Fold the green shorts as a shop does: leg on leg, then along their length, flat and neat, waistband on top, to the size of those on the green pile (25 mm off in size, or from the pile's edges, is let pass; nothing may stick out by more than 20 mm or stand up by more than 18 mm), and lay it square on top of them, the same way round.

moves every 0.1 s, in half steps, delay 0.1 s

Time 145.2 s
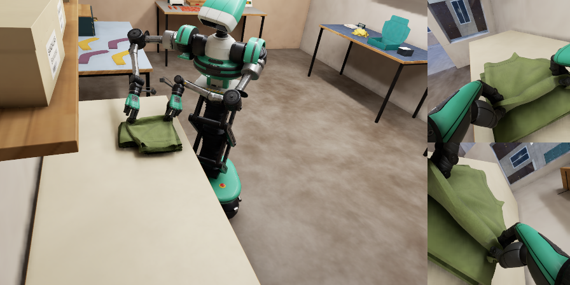C534 R402718608469592476532486406000t526546622i521562626m505548621r490543556l478542551e391641716 L448718624460590486471502596002t518459623i526442626m506442625r490457556l478459551e537681620

R509498508 L510498513
R509500508 L508498514
R507500510 L507500515
R506500511 L504500515
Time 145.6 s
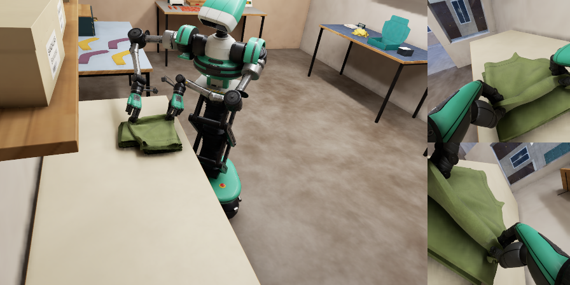C534 R404717610469592476532487406000t526546622i521562626m505547621r490543556l478542551e392641718 L450717627460591486471502596002t518459623i526442626m506442625r490457556l478459551e538682620

R504500509 L504500515
R503502508 L502500516
R503502508 L501500514
L500500510
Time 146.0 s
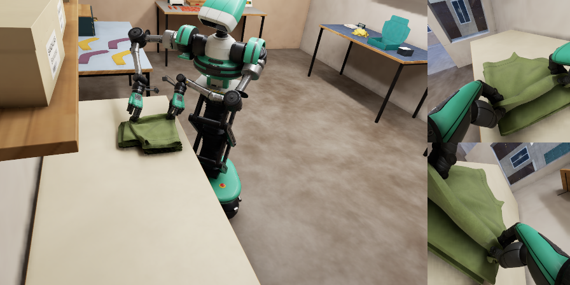C534 R405717612469592476532487406000t526546622i521562626m505547621r490543556l478542551e392640719 L451718630460591486471502596002t518459623i526442626m506442625r490457556l478459551e538683622

R500500503 L500500507
hold
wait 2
R498500501 L497498502
R496500501 L495500504503502500500
